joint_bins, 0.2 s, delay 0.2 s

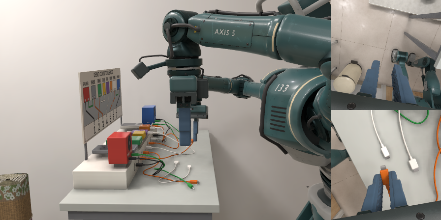R joints 89 75 -80 124 101 -88 -29, 365 -271 103, 3 20 -98, 98 -21 -1, 12. L joints -24 116 47 111 120 -99 39, 364 330 242, 0 0 -100, 0 -100 0, 22. Torso joints 367. Base. Camera 336 993 392, 10 -99 -14, -100 -9 -3

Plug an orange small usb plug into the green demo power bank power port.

127 118 128 115 115 130 168 0 128 128 128 128 128 128 128 50 128 128 128 128
